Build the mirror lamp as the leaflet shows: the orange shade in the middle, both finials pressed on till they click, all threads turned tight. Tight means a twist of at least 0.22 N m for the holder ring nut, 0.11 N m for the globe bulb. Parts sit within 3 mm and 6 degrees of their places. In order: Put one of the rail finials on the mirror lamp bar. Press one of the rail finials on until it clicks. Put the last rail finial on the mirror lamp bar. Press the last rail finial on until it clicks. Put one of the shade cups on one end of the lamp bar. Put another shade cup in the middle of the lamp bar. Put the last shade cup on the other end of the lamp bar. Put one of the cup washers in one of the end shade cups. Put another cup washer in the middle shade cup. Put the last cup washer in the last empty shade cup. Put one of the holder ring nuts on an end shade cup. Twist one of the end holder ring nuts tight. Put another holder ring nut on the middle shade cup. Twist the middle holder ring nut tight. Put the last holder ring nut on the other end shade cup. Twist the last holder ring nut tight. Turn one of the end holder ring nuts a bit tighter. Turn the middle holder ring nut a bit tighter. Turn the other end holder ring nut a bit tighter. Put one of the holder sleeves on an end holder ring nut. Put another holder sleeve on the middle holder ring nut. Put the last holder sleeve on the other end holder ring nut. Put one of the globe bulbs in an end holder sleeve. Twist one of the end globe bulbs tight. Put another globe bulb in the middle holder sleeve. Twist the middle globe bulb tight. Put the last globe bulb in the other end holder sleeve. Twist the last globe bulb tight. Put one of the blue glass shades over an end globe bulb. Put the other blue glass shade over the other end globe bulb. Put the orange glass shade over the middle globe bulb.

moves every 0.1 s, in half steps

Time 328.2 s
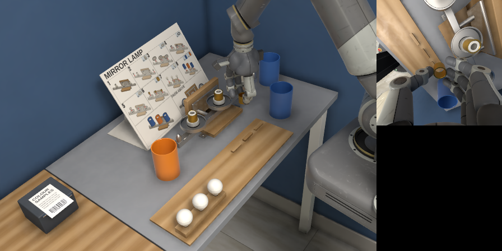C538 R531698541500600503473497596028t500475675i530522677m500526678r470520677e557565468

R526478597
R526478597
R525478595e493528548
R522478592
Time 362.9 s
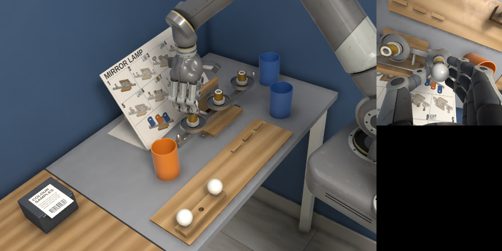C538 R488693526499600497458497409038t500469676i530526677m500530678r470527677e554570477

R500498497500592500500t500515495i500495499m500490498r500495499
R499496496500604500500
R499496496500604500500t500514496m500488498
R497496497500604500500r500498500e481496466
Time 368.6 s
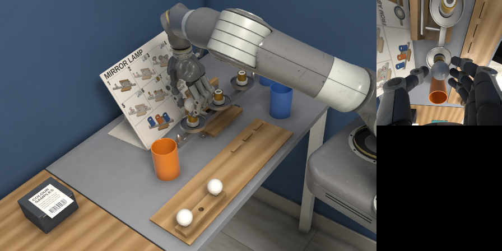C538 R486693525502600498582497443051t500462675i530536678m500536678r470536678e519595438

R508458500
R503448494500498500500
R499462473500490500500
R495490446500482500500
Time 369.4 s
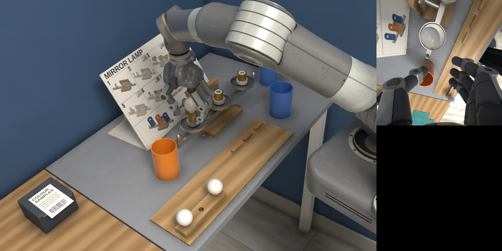C538 R485688503503600500594497465053t500461675i530537678m500537678r470537678e528585421

R494526398499468499500
R491526398500468500500
R492526399500466500500
R492524399499466499500
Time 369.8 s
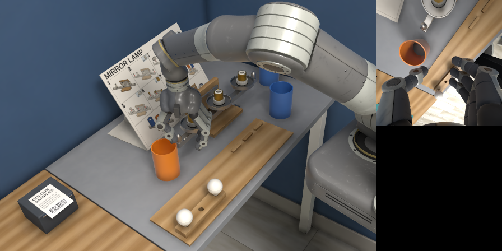C538 R484693483503600500599497487053t500461675i530537678m500537678r470537678e535582408

R492524399499466499500
R492526399500468500500
R492526399500468500500
R492524399499468499500
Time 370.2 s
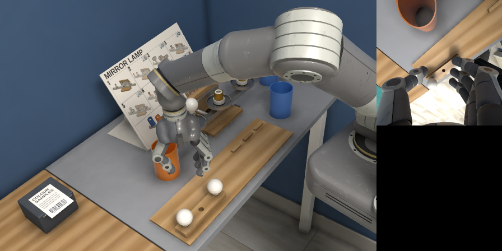C538 R482699460503600501599497513053t500461675i530537678m500537678r470537678e542581398

R492524402497468500500
R492524405499468501500
R495522422500474500500e518508466
R497522445500482500500e509512475
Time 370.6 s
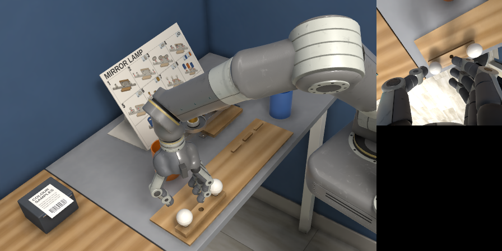C538 R480705437503600502592496539053t500461675i530537678m500537678r470537678e548582390

R496522470499490501500
R499516490499496501500
R500508497
R500504500
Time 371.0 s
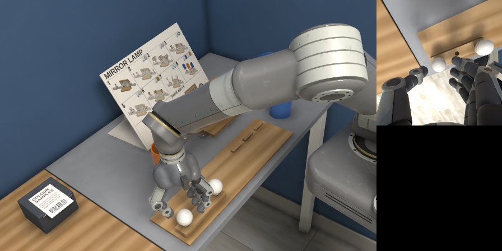C538 R480708433503600502590497543053t500461675i530537678m500537678r470537678e548583388

hold
hold
hold
R501486499
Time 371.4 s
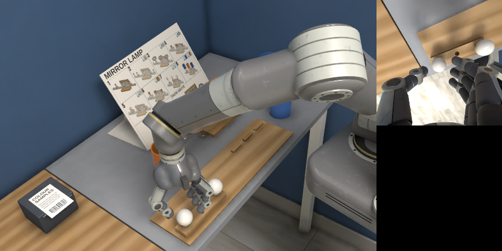C538 R480709433503600502590497543053t500461675i530537678m500537678r470537678e547584389

R504470493
R513452473
R524440455e555458500
R528436445e565442524
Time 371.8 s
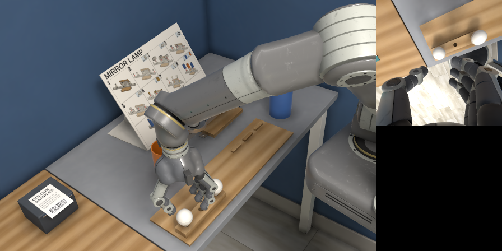C538 R483697425502600502590497543053t500461675i530537678m500537678r470537678e556577388

R529436444500500497500e563436545
R525442448e554444551
R521452455e543456545
R515472466e526472530
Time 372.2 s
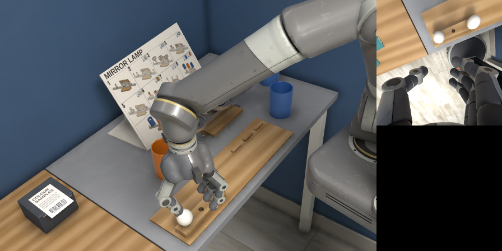C538 R488686416503600502590497543053t500461675i530537678m500537678r470537678e569564399

R510488479e512486519
R504502490e503494511
R502508496e496498507
hold
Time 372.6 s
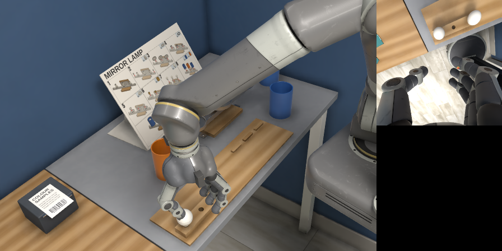C538 R490686413503600502590496543053t500461675i530537678m500537678r470537678e570562401

hold
hold
R494510514500496500500e487500512
R485524531500492500500e470502521
R473542553499488501500e452514516
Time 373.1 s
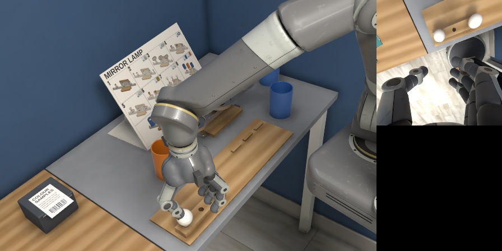C538 R488688416504600502589496546053t500461675i530537678m500537678r470537678e566563404

R466554569499484501500e437526513
R466558571500482500500
R469554563500484500500
R482550539
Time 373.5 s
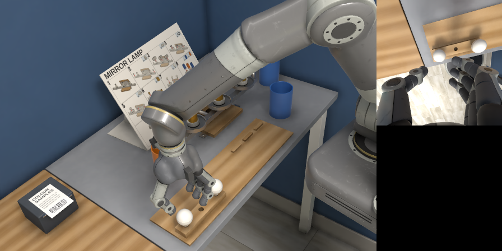C538 R481701430504600502582496557053t500461675i530537678m500537678r470537678e552569407

R495544515500496503500
R501532501
R500518500
R500506500
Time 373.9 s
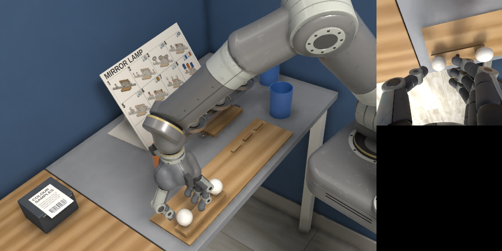C538 R480708432503600502581497558053t500461675i530537678m500537678r470537678e547573407

R500502500
hold
hold
hold
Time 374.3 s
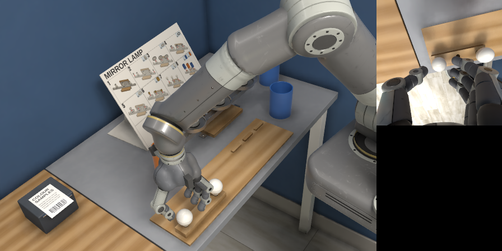C538 R480708432503600502581497558053t500461675i530537678m500537678r470537678e547573407

R501514501
R501532501
R501540501
R500538500
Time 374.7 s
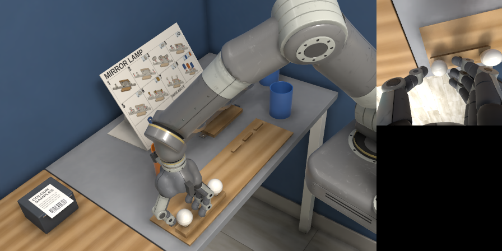C538 R480715433503600502581497558053t500461675i530537678m500537678r470537678e544576406

R501528501
R500516500
R500508500
hold
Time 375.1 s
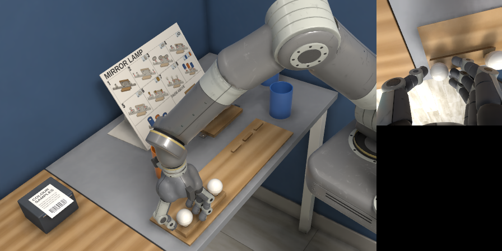C538 R480719433503600502581497558053t500461675i530537678m500537678r470537678e541578406

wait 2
Rt500508500i500496500m500496500r500496500
Rt500509500
Rt500504500i500496500m500495500r500496500
Rt500504500i500496500m500496500r500496500
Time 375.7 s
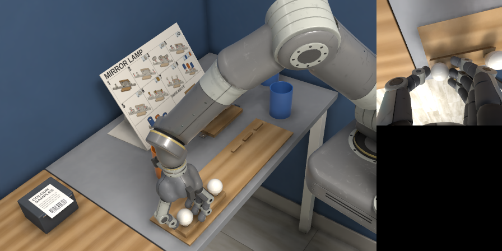C538 R480719433503600502581497558043t500467675i530534678m500533678r470534678e541578406

Ri500496500m500496500r500496500
Rt500499500i500496500m500501500r500496500
Rt500501500i500501500m500499500r500501500
Rt500504499i500501500m500497499r500501500
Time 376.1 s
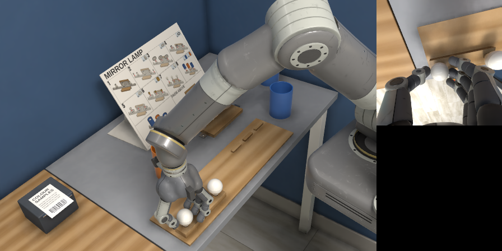C538 R480719433503600502581497558043t500467676i530530678m500533678r470531678e541578406

Rt500507498i500499499m500496499r500499499
Rm500496499
Rt500506499i500498500m500495499r500497500
Rm500494499
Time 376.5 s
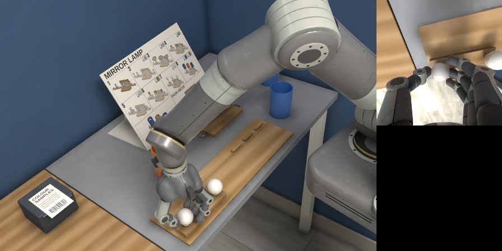C538 R480719433503600502581497558040t500470675i530529677m500533678r470529677e541578406

R501494501i500499500
R501484501i500498500m500493499
R500468500t500505499m500492499r500499500
R501450499
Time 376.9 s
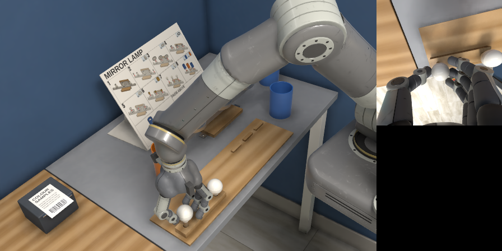C538 R480714433503600502581497558040t500470675i530527677m500533678r470528677e543576406

R501434501
R501422504501498499500
R505426520501482499500
R513446548500458500500
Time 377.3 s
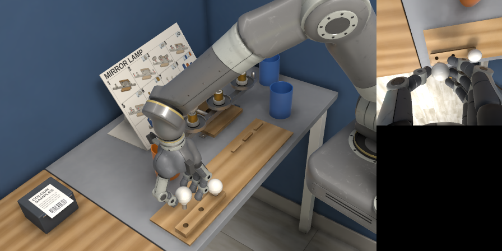C538 R481698436502600503575497566040t500470675i530527677m500533679r470527677e552568409

R518464577500438500500
R522476592500426500500
R525480595500420497500
R525482595501418499500
